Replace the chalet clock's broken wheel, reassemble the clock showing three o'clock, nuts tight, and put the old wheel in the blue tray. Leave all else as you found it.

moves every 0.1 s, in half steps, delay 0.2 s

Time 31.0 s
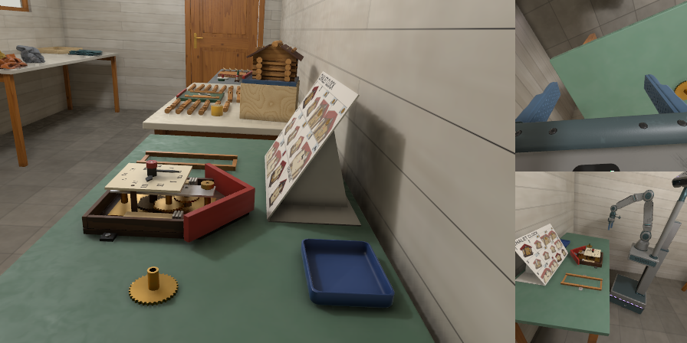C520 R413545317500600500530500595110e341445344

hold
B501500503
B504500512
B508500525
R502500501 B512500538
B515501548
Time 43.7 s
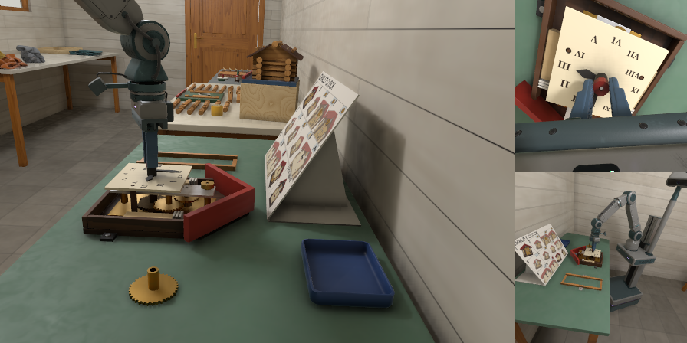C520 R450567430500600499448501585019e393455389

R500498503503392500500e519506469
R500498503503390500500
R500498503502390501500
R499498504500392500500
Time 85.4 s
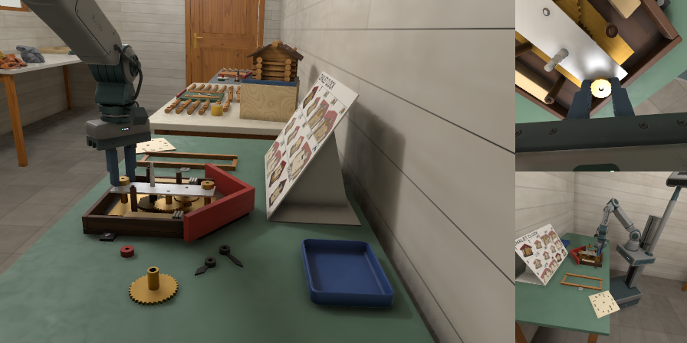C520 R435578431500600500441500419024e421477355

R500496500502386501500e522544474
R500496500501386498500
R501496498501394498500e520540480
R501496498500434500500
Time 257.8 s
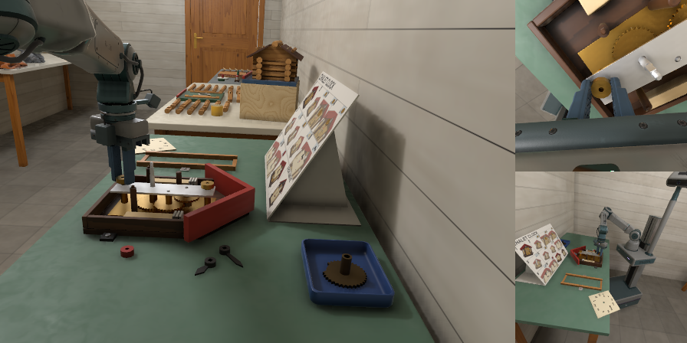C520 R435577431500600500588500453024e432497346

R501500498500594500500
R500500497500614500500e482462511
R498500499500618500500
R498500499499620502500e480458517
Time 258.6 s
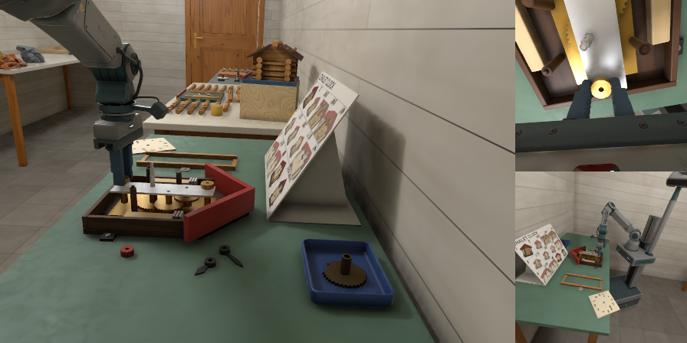C520 R436577431501600500475500403024e427485350

R499500502499616502500
R499500502500616503500
R500502503502616501500e471464530
R500502503502616501500
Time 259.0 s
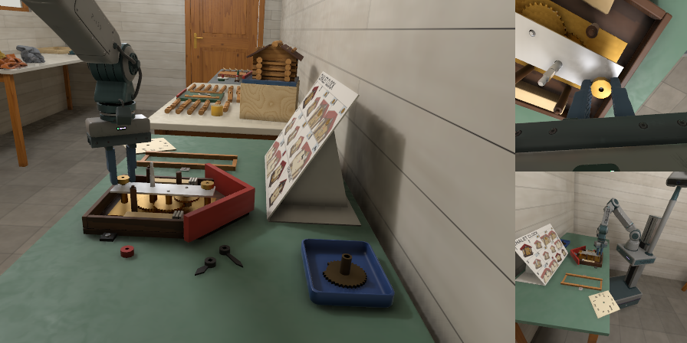C520 R436577430501600500409500458024e421476355

R500502503502616501500
R500502503499618502500e471470533
R500502503499618502500
R503502503502616501500
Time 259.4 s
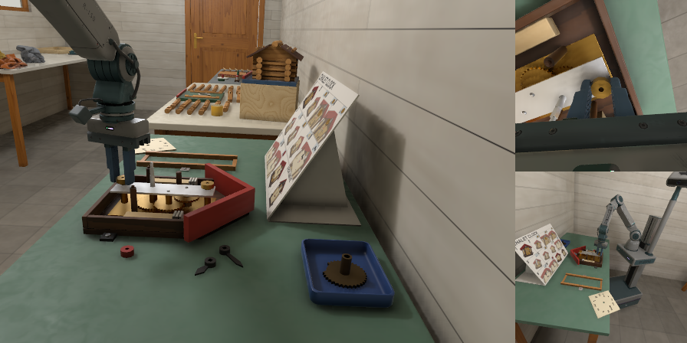C520 R435577430501600500409501542024e414467363

R503502503500616500500e474478533
R503502503500616500500
R502502501500616500500
R502502501500616500500
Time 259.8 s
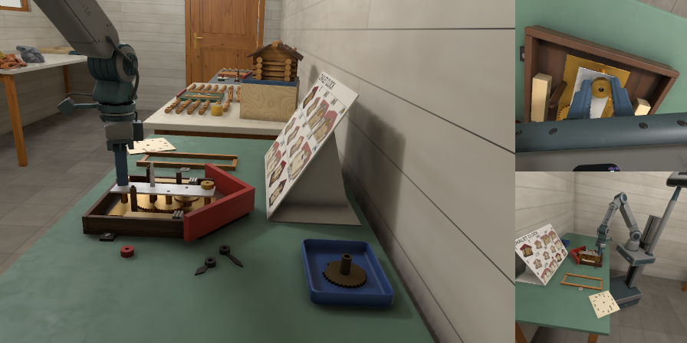C520 R435577430500600500474500597024e407462370

R502504501500616500500e476488530
R503504500500618500500
R503504500500618500500
R503504500500616500500
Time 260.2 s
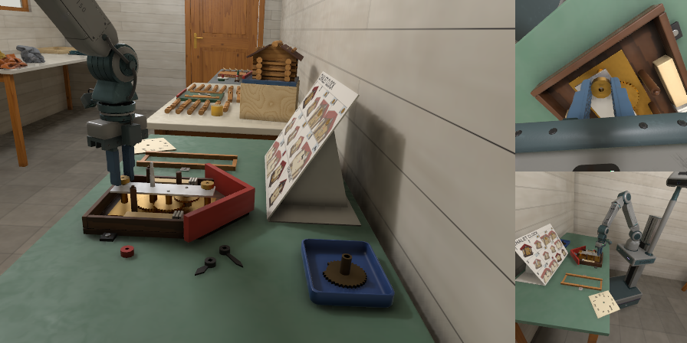C520 R435577431500600500558500582024e401458378

R501504498500616500500e482494527
R501504498500616500500
R501504498500608500500
R501504498500568500500
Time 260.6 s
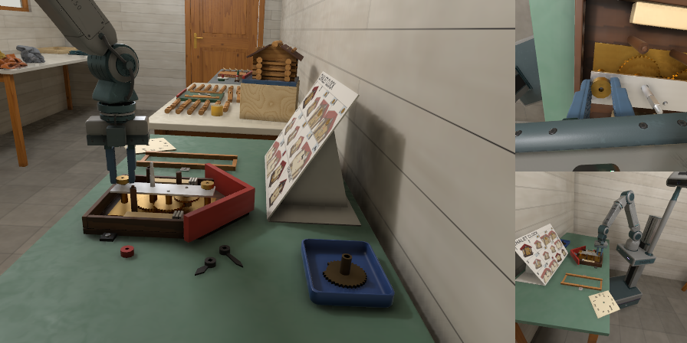C520 R435577431501600500600499508024e396456384

hold
R500504500500504500500
hold
hold
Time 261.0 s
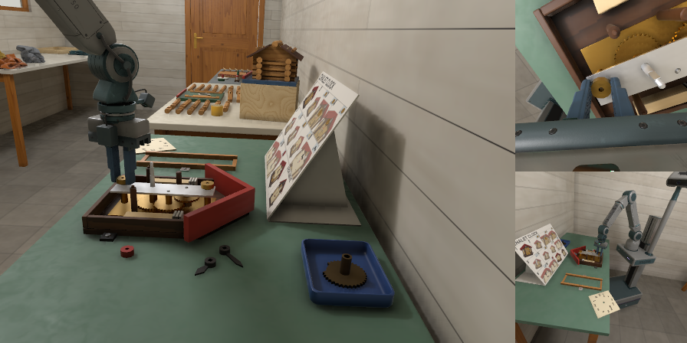C520 R436577431501600500594499467024e393455388

R500504500500498500515
hold
hold
R498500499
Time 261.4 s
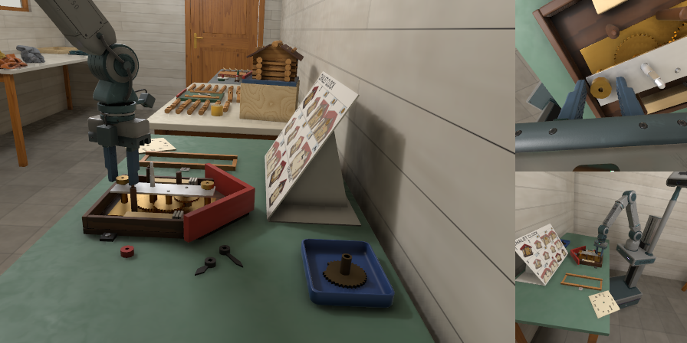C520 R436577431501600500594499467038e393455388

R498500499500492500500
R500500500500454500500
R500500500500410500500e522506474
R501500498500390500500
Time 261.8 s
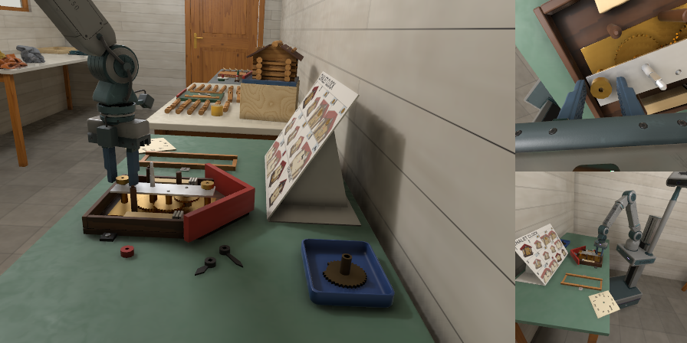C520 R436578431501600500595499469039e393455388

R501500498500388500500
R500500500500388500500
R500500500500388500500e525512469
R500498500500388500500
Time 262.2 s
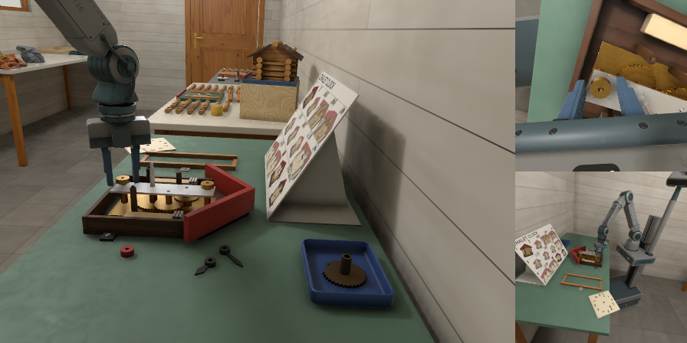C520 R436578431501600500586499551039e398456382

R500500500500388500500
R500500500500388500500e529516467
R498500499500388500500
R500500500500388500500
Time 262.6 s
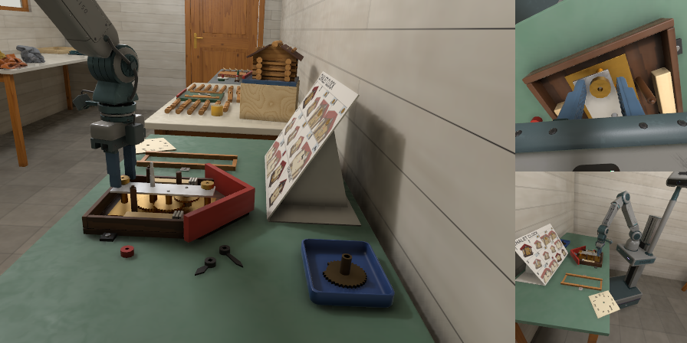C520 R436578431501600500519500598039e402459376

R500500500500388500500e530524465
R502500501501388498500
R501500498501388498500
R498500499498386499500e533530465
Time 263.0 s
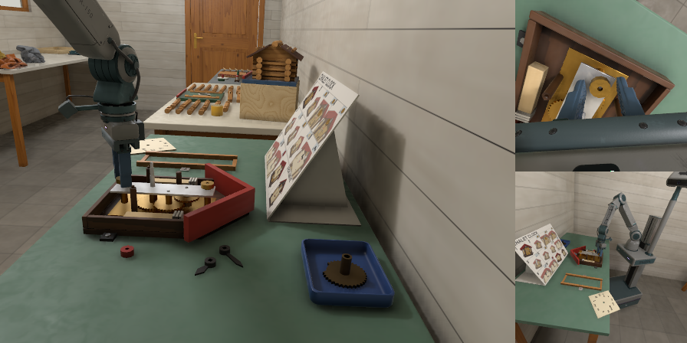C520 R436578431500600500439500579039e409463369

R500500500498388499500
R501500498500388500500
R500500500500388500500e532538467
R499500502500388500500
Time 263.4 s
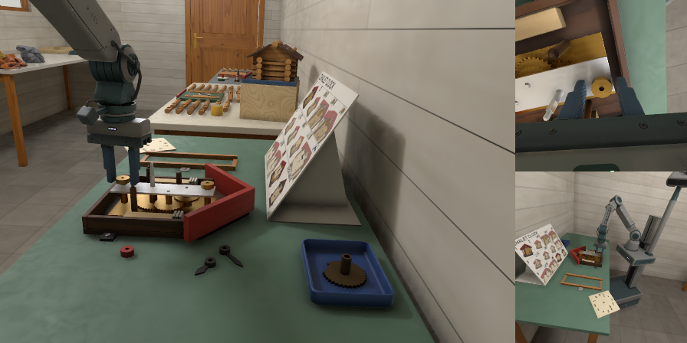C520 R436578431501600500402501517039e416469361

R500500500500388500500
R500500500501388498500e528542471
R500500500501388498500
R501500498500388500500
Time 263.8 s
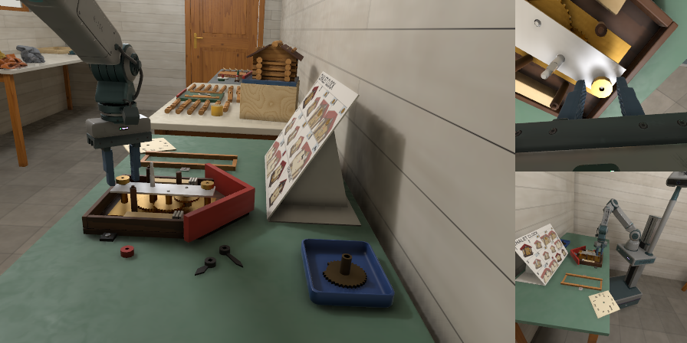C520 R436578431500600500422500438039e422477355

R500500500498388499500e523542480
R500500500500388497500
R500500500500394500461
R498500499500434500500
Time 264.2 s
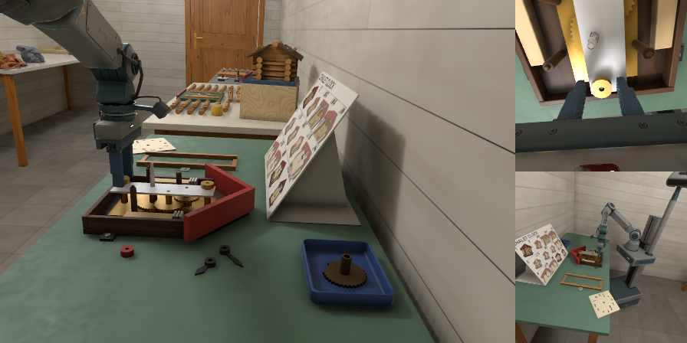C520 R436578431501600500505500400039e427486350

R500500500500476500500
hold
R498502499500510500500e503504497
R498502499500550500500e495488503
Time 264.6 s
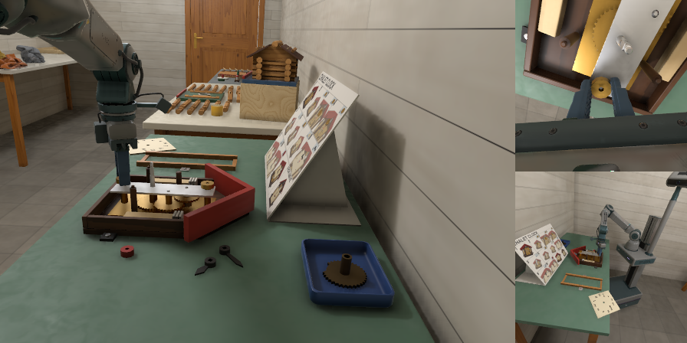C520 R436578431500600500544500410024e430491348

R498502499500590500500
R498502499500612500500e480460517
R499502502500616503500
R499502502500616503500
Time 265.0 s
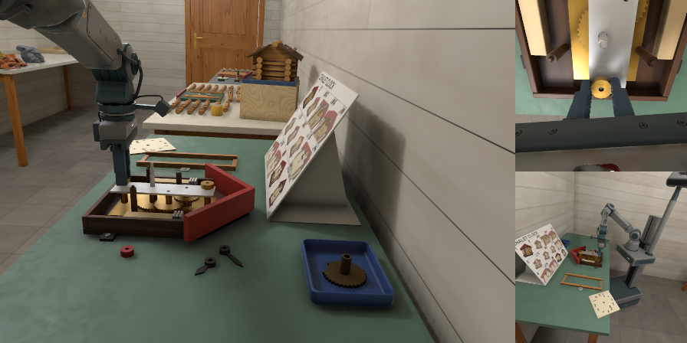C520 R436578431501600500500500400024e428488349

R499502502500614500500e475458523
R499502502500614500500
R499502502502616501500
R500502503500616500500e472464529
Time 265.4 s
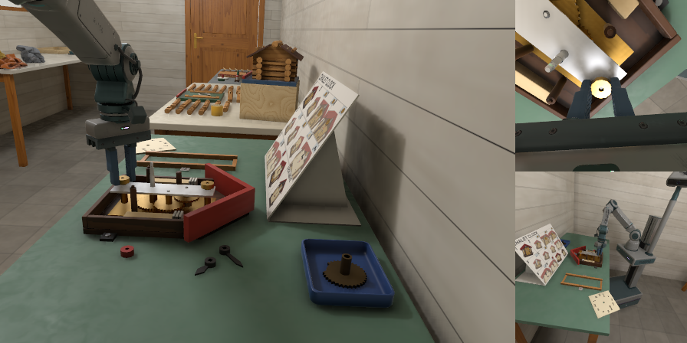C520 R436577430501600500424500435024e423479353

R500502503500614503500
R500502503502614501500
R500502503500614500500
R502504504500614500500e472472534
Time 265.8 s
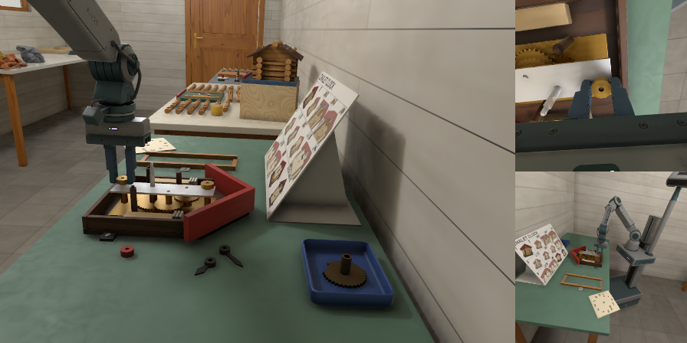C520 R435577430500600500400500505024e417471359

R502504504500616500500
R503504503502616501500
R503504503502614501500e475480534
R503504503499614502500
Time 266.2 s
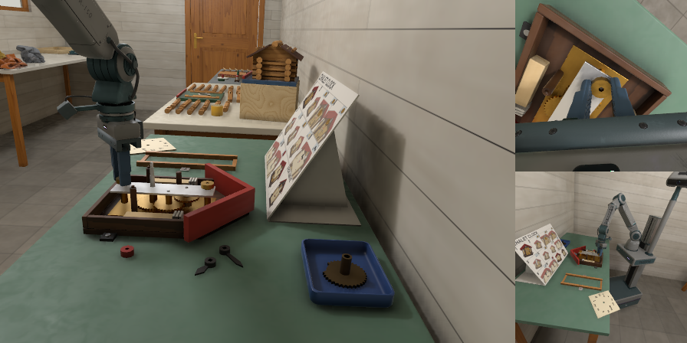C520 R435577430501600500447501585024e410464367

R503504503499614502500
R502504501500614500500e475486531
R503504500500616500500
R503504500500616500500
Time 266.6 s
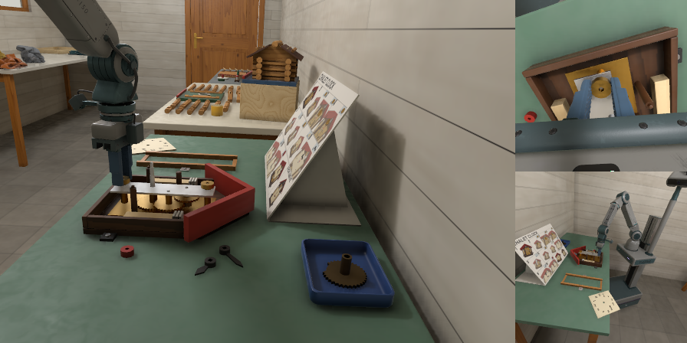C520 R435577431500600500530500595024e404459375

R503504500500614500500
R503506500500614500500e481494528
R501506498500614500500
R501506498500616500500
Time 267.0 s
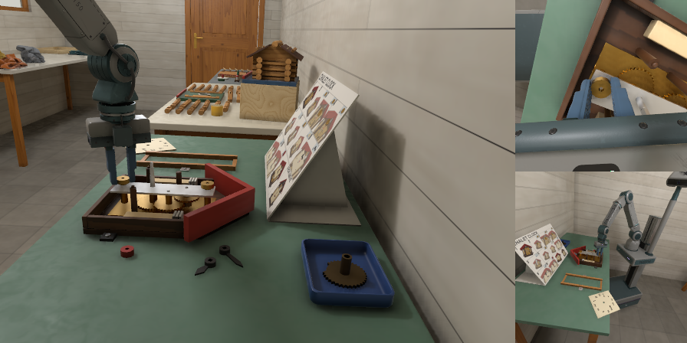C520 R435577431500600500587500549024e398456382

R501506498499608502500
R501506498499566502500
R498506499499524502500
hold
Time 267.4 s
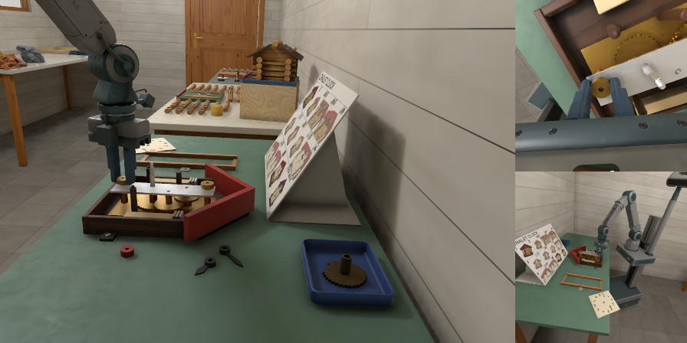C520 R436577431501600500595500468024e393455388

hold
R500506497500498500515
hold
hold
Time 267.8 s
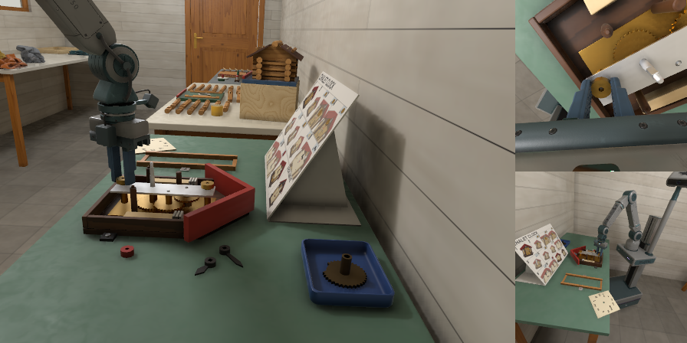C520 R436577431501600500590500457024e392455389

R500500500
R499498502500492500500
R499500502500452500500
R500500500500410500500
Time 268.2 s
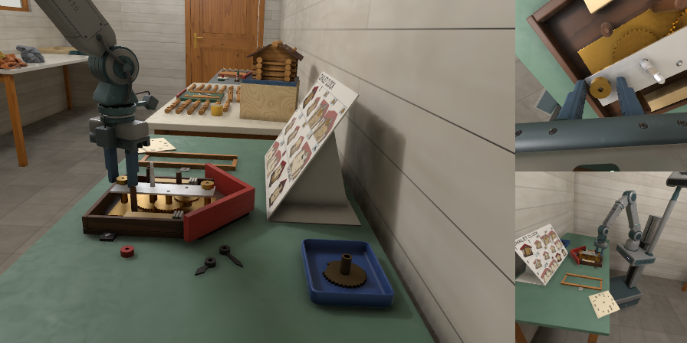C520 R436578431501600500591500458039e393455389

R501500498500392500500
R500500500498388499500e524508470
R500500500498386499500
R501500498500388500500
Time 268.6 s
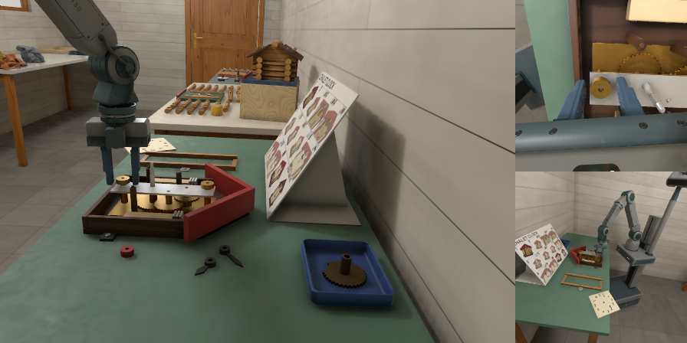C520 R436578431500600500598500522039e395456385

R500498500502388501500
R500500500500388500500
R500500500500388500500e529514467
R499500502500388500500
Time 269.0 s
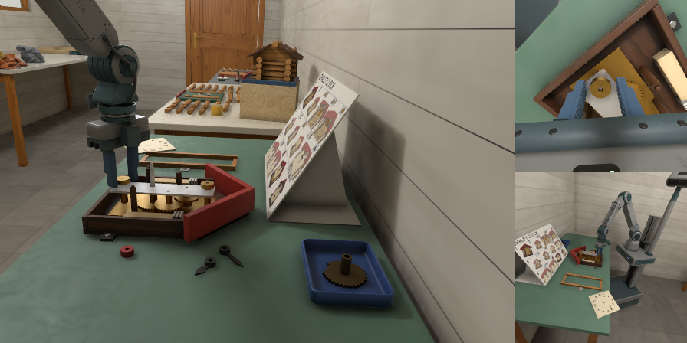C520 R436578431500600500548500588039e400458379

R500500500500388500500
R500500500500388500500e529520464
R500500500500388500500
R501500498500388500500
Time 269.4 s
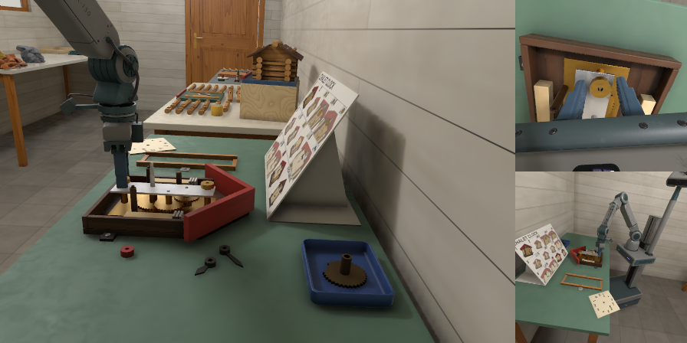C520 R435578431500600500466500594039e406461372

R500500500501388498500e532528464
R500500500501388498500
R501500498500388500500
R500500500498388499500e532536467
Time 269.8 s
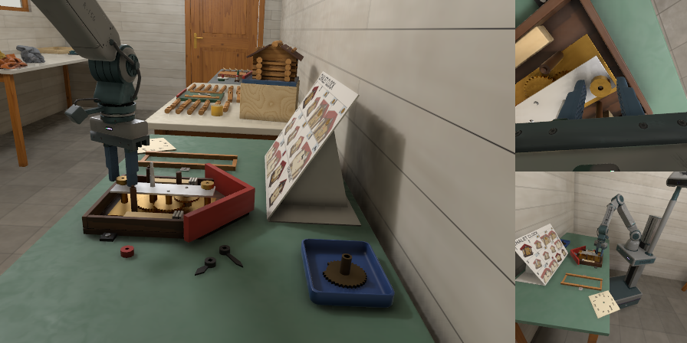C520 R436578431500600500407500537039e412466365

R500500500500388500500
R500500500500388500500
R500500500501388498500
R498500499501388498500e528542471
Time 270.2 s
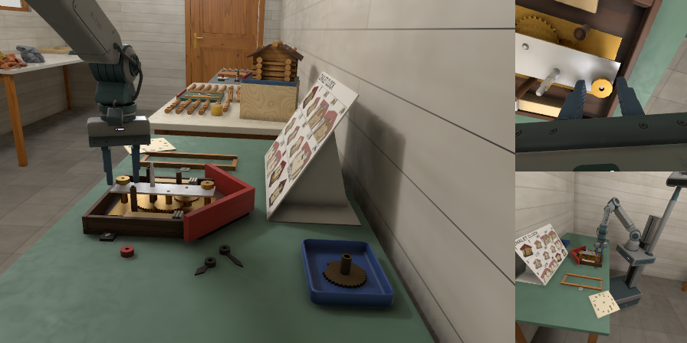C520 R436578431500600500411500455039e419474357

R498500499500386500500
R500500500500388500500
R500500503501388498500e523542480
R500500500500396497461
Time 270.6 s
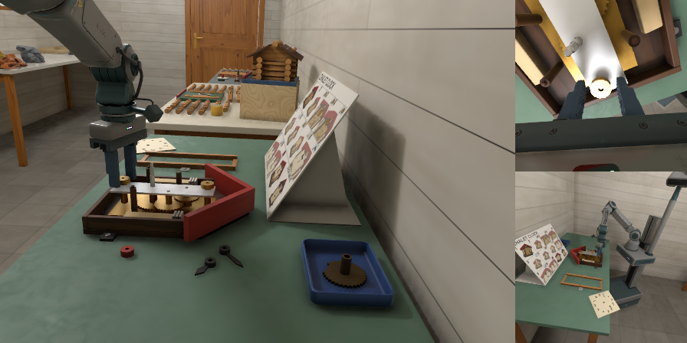C520 R436578431500600500475500403039e425482352

R501502498498434499500
R500500500500476500500
hold
R500500500500508500500
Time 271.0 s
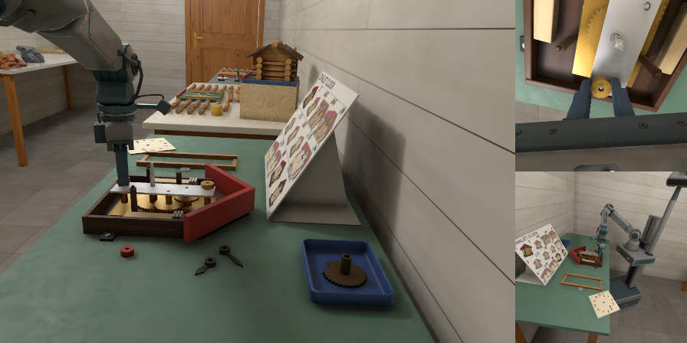C520 R436578431501600500533500406024e429489349

R500500500500548500500e493488505
R500502500500590500500
R500502500502610501500
R500502500502612501500e477460520
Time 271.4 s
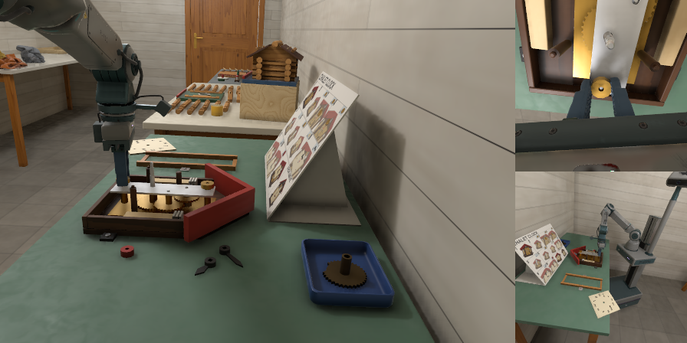C520 R436578431501600500511500401024e428488349

R499502502500612503500
R499502502500614503500e476464524
R499502502500614500500
R500502503499614502500e474464530
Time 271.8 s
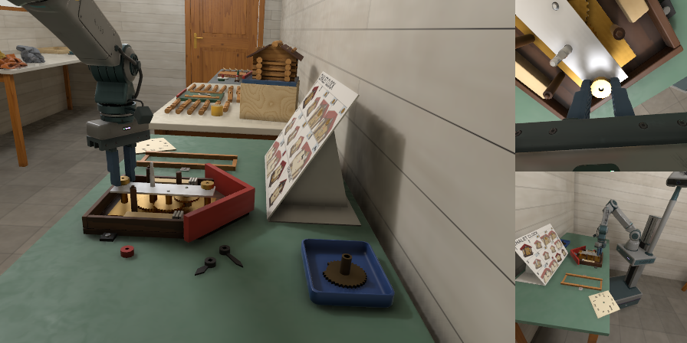C520 R436578431500600500442500419024e423479353

R500502503499614502500
R500502503500612500500e472468532
R500502503500612500500
R500502503500614500500
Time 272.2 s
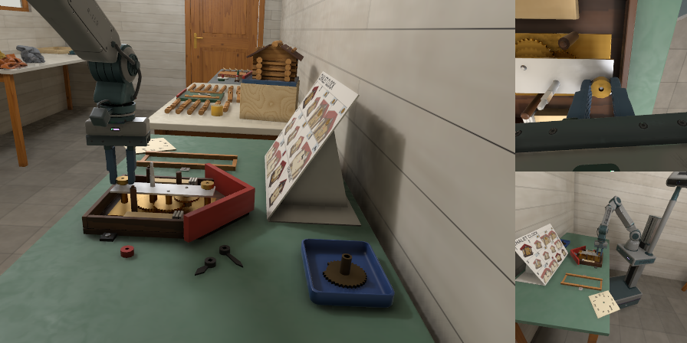C520 R435578430500600500400500491024e417471360

R502502501500614500500e472474534
R502504501502612501500
R502504501502612501500
R502504501500614500500
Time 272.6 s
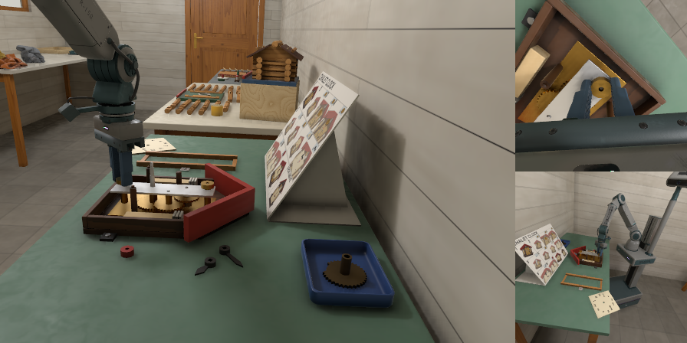C520 R435578430501600500435501576024e410464367

R502504501499614502500e477484533
R502504501499612502500
R503504500500612500500
R503504500500614500500
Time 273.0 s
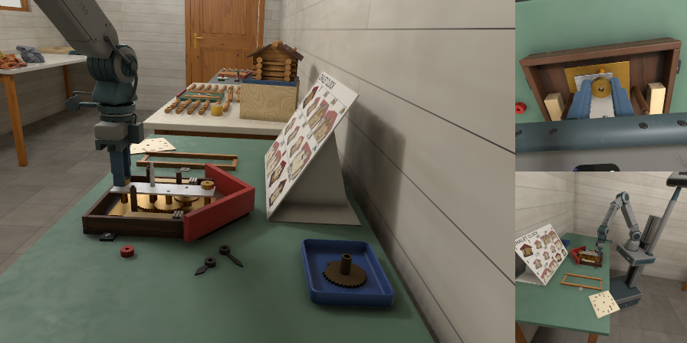C520 R435578431501600500504500600024e404460374

R503504500500614500500e481492528
R503504500500612500500
R501504498500612500500
R501504498500614500500
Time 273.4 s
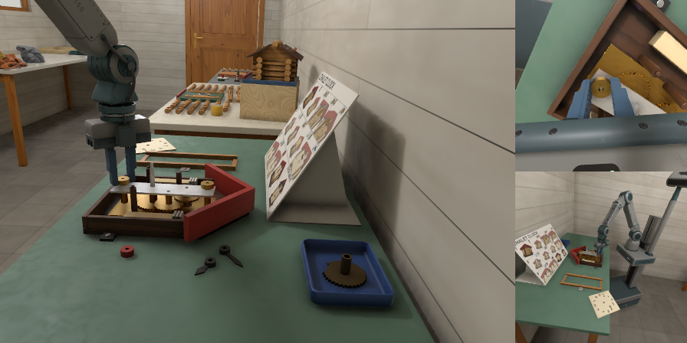C520 R435578431500600500584500555024e399457381

R501504498499614502500e485496527
R501506498499606502500
R500504500500566500500
hold
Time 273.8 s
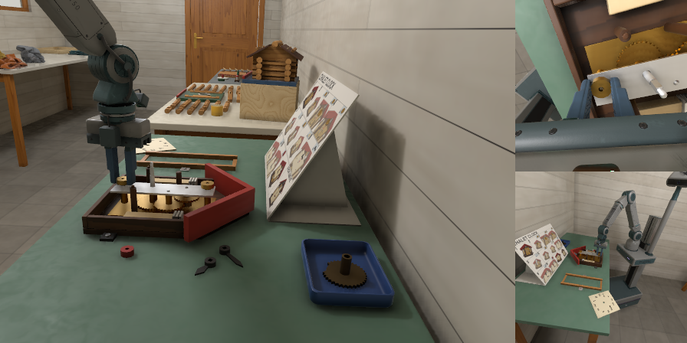C520 R436578431501600500599499483024e394455387

hold
hold
R500504500500500500515
hold
hold
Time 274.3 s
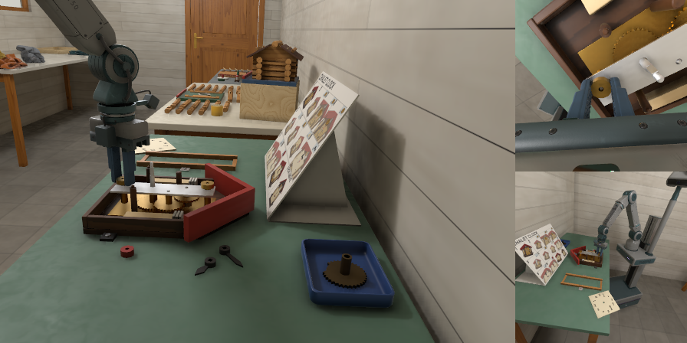C520 R436578431501600500589499455024e392455389

R498502499
R498500499500472500500
R500500500500428500500
R500500500500398500500
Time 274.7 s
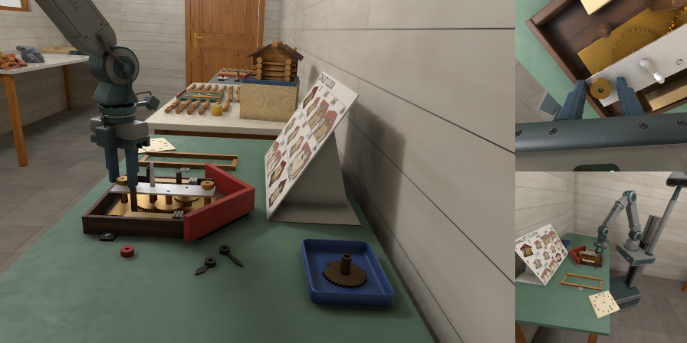C520 R436578431501600500589499455039e393455389

R500500500500388500500
R500500500500388500500
R500500500500388500500
R500500500500388500500e525510469
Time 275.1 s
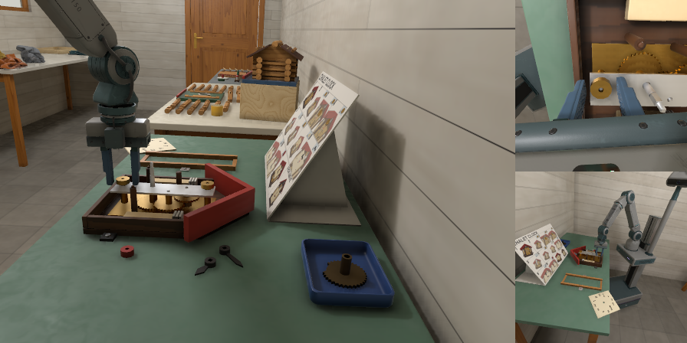C520 R436578431501600500598499520039e396456385

R500500500500388500500
R501500498500388500500
R500500500500388500500e526514467
R500500500501388498500
